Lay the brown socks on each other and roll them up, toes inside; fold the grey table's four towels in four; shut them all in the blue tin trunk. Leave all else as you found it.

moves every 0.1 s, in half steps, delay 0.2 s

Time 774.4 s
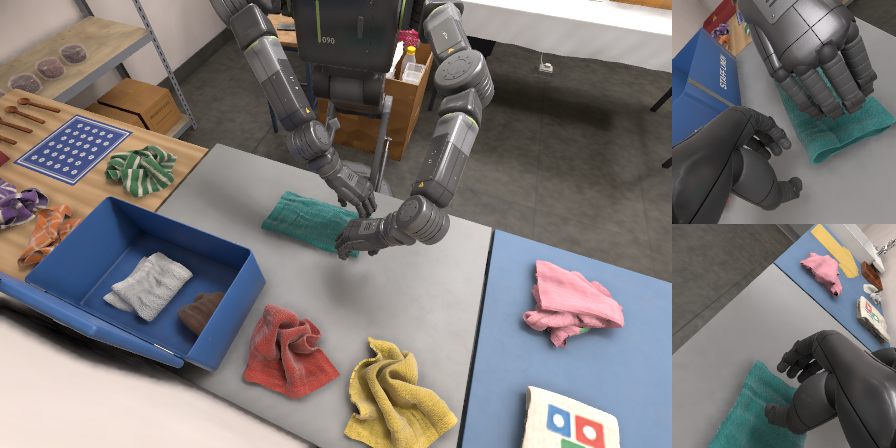C557 R509659373500600500594500465040t515519625i521574626m504574625r487575622l472577609e451564430 L512659342500600500594500465036t515479624i521428625m504428625r488427622l472426609e562590398

R526534496e525540489 L492532525502502509500
R530538495501502504500e529544491 L491538526503502510500
R527538495501504504500e529544491 L491536526503502510500
R519530497501504504500e525538492 L491532521504502507500
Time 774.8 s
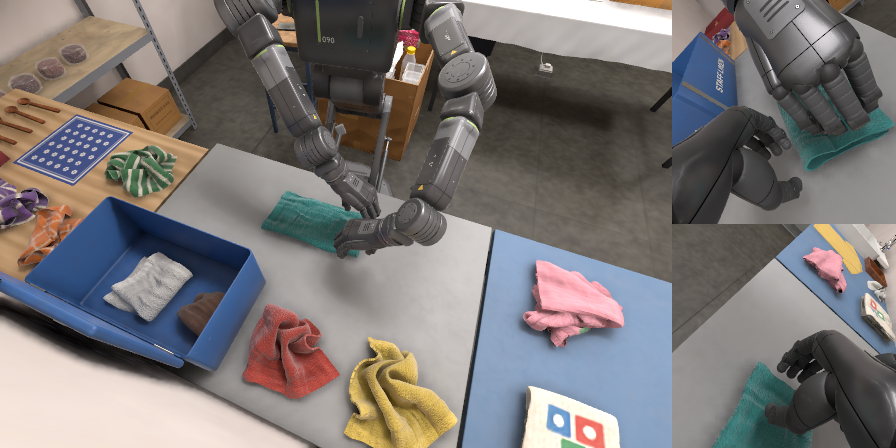C557 R513664372498600501594502465040t515519625i521574626m504574625r487575622l472577609e454569428 L511664345496600502593504464036t515479624i521428625m504428625r488427622l472426609e564592399

R511528501e513530497 L495528515501502504500
R506518500e506526495 L497518508
R500518503e499524496 L498516507
R498514501e498524494 L498514504500500500500
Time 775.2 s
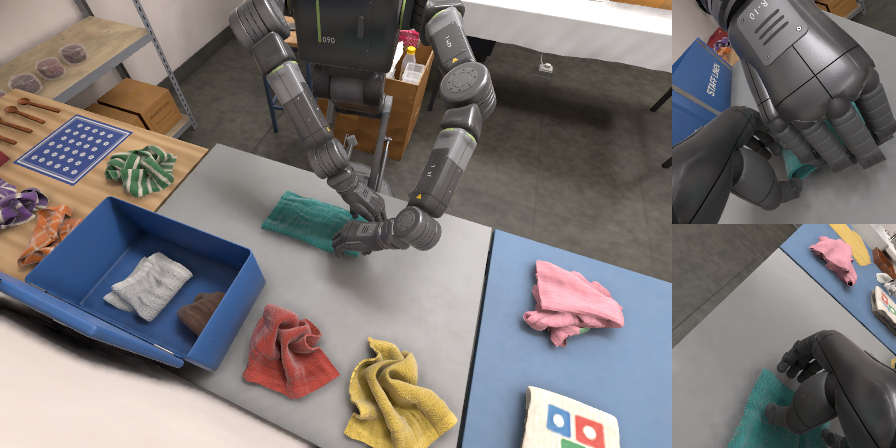C557 R517672371495600502593505463040t515519625i521574626m504574625r487575622l472577609e459577427 L509672349490599504592510463036t515479624i521428625m504428625r488427622l472426609e566597399

R498512501e496522495 L498514501
R500510503e497518497 L500510503
R500506503e496514498 L500504503
Re499510498 L500502503
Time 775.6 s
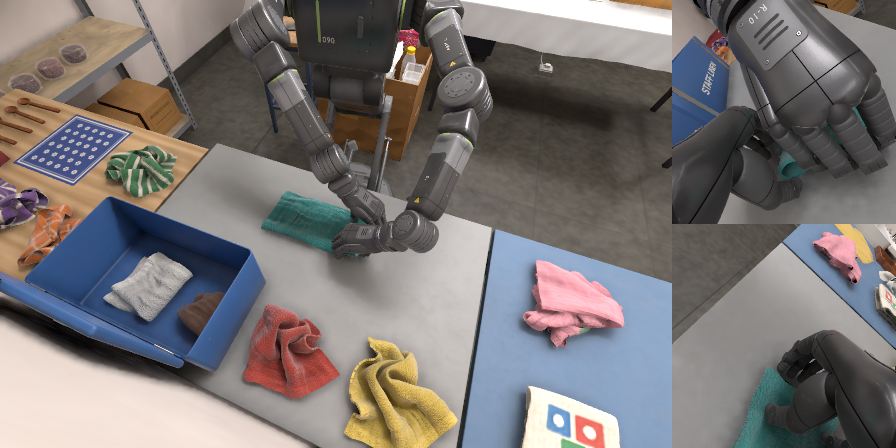C557 R518675371495600502593505463040t515519625i521574626m504574625r487575622l472577609e458580426 L509675350490599504592511463036t515479624i521428625m504428625r488427622l472426609e565599399

hold
hold
Li500500501
hold
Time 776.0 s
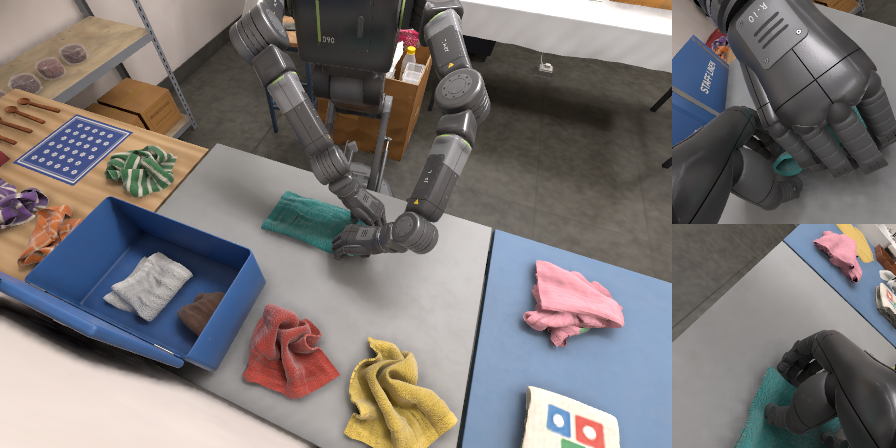C557 R518676371495600502593505463040t515519625i521574626m504574625r487575622l472577609e458581426 L509676349490599504592511463036t515478624i521428625m504428625r488427622l472426609e564600399

R497500503t500503500i500498500m500499500r500495500l500495500 L498500504500500500500t500498500m500501500r500504500l500504500
R495500504500500500500t501508499i500495499m500498500r500493500l500493500 Lt500493499i500503499m500502499r500506500l500506500
R494500505501500502500t501515497i500492498m500496499e493506498 L495500504501500502500t501487498i500506498m500504499
R494500505t502523494i500488497m500494498r500496500l500497500e490508498 L495500504t502481496i500510498m500506499r500503500
R495500504t502525492i500488497m500492498l500498500e493508498 L495500504501500502500t502478493i499512497m500507499r500502500l500502500
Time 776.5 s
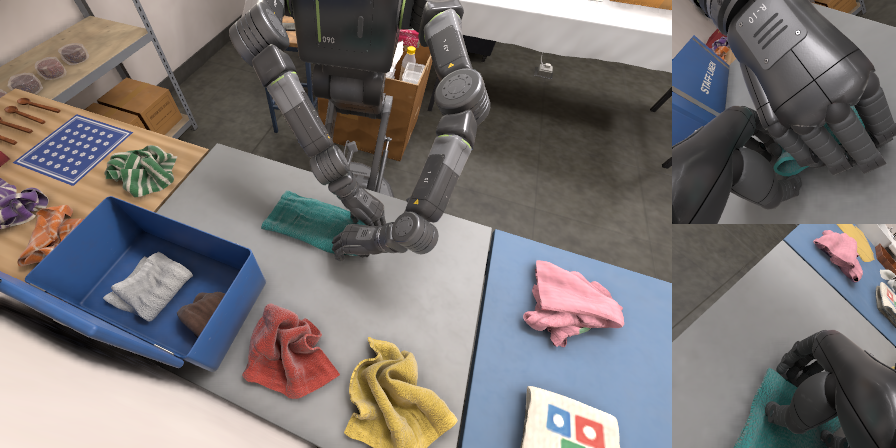C557 R517676371495600502593506463034t515523624i521570625m504573625r487569622l472571609e457581426 L509676350490599504592511463030t515474624i521430625m504429625r488432622l472430609e564600399

R495498504498500501500i500491498r500497500l501497500e496504498 L495498504t501483494i499511498m500507499r500503500l500503500
R495498504500500503500t501512496i500492498m500494499r500496500l501496500e493504501 L494500505i500508498m500506499r500504500l500504500
R494500505t501509497r500496500l500496500 L494500505t500494498r500504500l500504500
R494500505501500502500t501512496i499490498m500495499r500496500l500496500 L494500505t500493497m500505499r500504500l500504500
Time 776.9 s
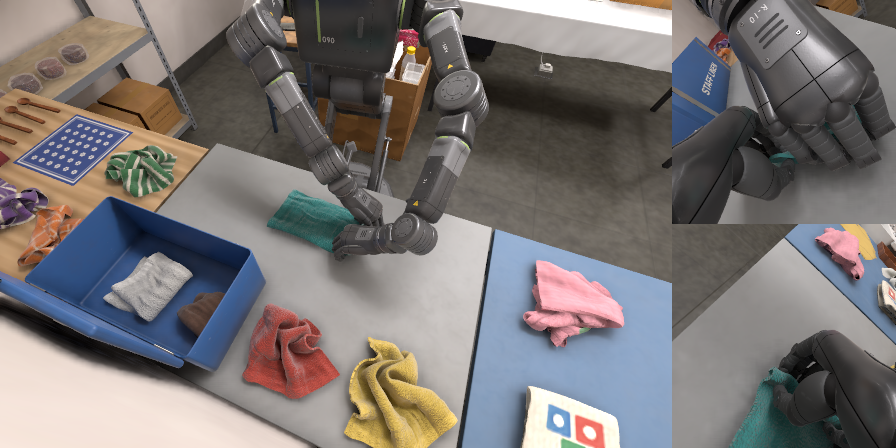C557 R516676371494600502593507463007t516541620i521562623m504566624r487566622l472568609e456581426 L508676350488599505592513463005t517457620i520438624m504435624r488435622l472434609e564601399

R494500505t501511496r500497500l500497500 L494500505t500493498i500506499r500503500
R494498505501498504500t502513495i499488497m501494499r500497500l500497500e497504500 L494500505t501490496i499508498m500504500l500502500
R494500505t502514494m501494499r500497500l500497500 L494500505t501489496r500502500l500502500
R494500505501500504500t502516494i500487496m500494499 L494500505t501485494i499510497m500504499r500502500
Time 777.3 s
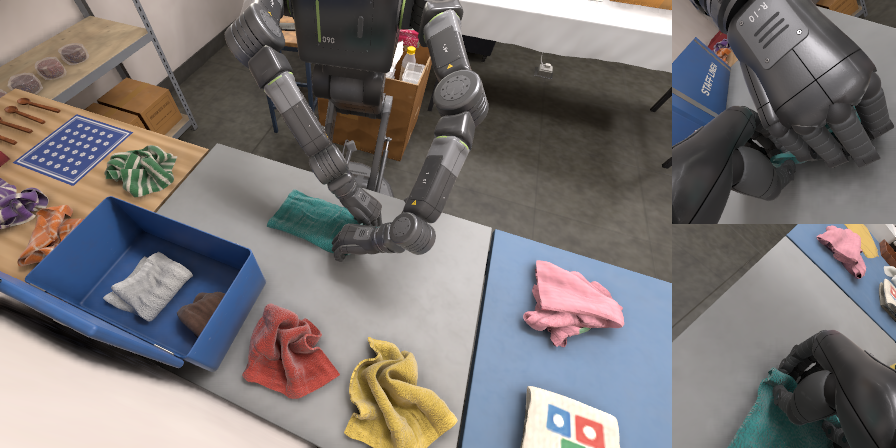C557 R515676372492600503593508463006t516541621i520561624m504563624r487561622l472562609e455582426 L507676350488599505592513463003t516458621i521441624m504440623r488440622l472438609e564601399

R494500505503500503500t502517493m500494499r500498500l500498500 L494500505t502484493m500504499r500502500l500502500
R494500505503500503500i500486495r500497500e499508498 L494500505t502483493i500511496m500505499r500502500
R495502504t502518492m500493498l500498500e494510500 Li500512496r500502500l500502500
R495502504i500485495e494508500 L495502504
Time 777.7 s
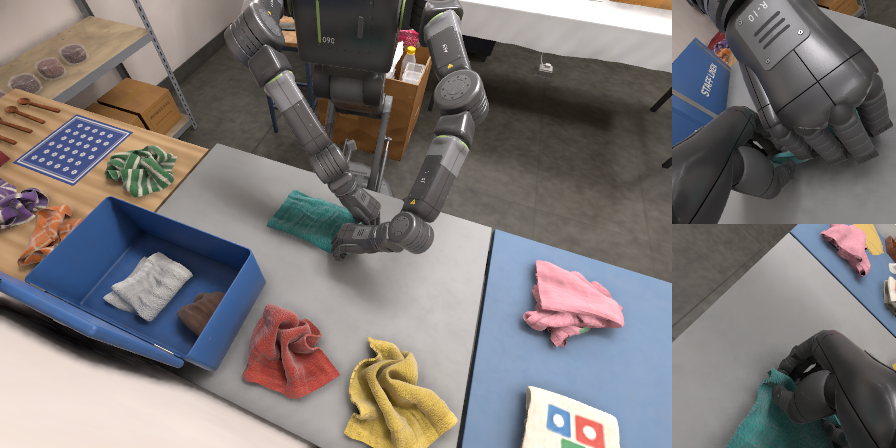C557 R514676372490599504592511463005t516541621i521560625m504561624r487559622l472560609e455581426 L507676351488599505592513463002t516458621i520441624m504441623r488442622l472440609e564601399

Rr500498499e497506500 L495502504t502482492i500513496m501506498r500502500
Rt502519492i499485495l500499500 Ll500501500
Rm501494498l500499500
Ri499485495m501493498r500498500l500499500 Lt501481491i499513495m500506498r500501500l500502500
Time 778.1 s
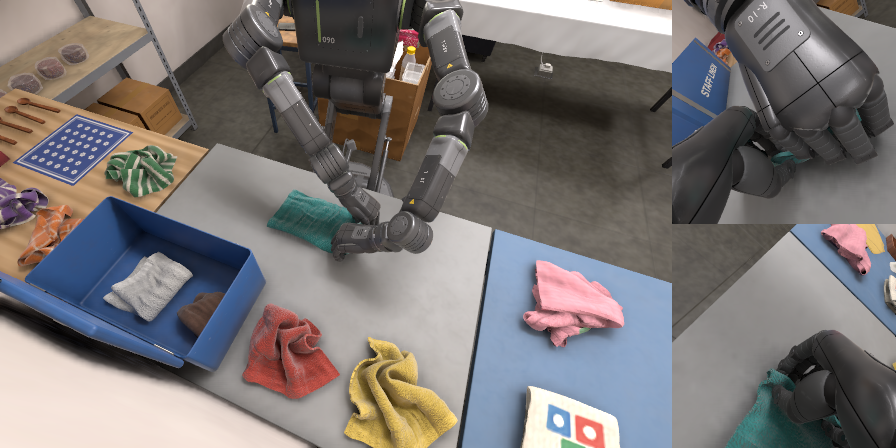C557 R514676372490599504592511463004t516541622i522560625m504560624r487557622l472558609e454582426 L506676351488599505592513463001t517457621i521441625m504442624r488444622l472442609e563601399

Rt502520491l500499500
R497502503t502521491i499484494m500493497r500498500l500499500
Rm500493497l500499500 Lm500506498
Rr500498499l500499500
Li498514495
R495500504 L498500504499500498500
R495498504499500498500i499483494e490506498 L497498503497500497500i499514495
R495494504499500496500e477506501 L495492504498500494500t502480491m500506498r500501500
